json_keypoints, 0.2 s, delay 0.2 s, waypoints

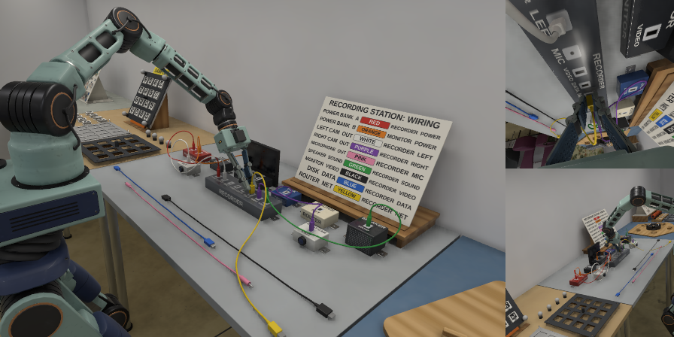R 559 -36 71, 0 -58 -81, 100 1 0, 14. Base. Camera -103 -822 533, 61 70 -37, 76 -64 3
{"arm": {"points": [559.4, 33.4, 168.8, 542.6, -36.3, 71.1, 576.3, -36.2, 71.0]}, "base": [0.0, 0.0, 0.000]}

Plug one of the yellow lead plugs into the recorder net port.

{"arm": {"points": [559.8, 32.7, 157.8, 549.4, -36.3, 59.6, 569.4, -36.1, 59.4]}, "base": [0.1, 0.1, 0.000]}
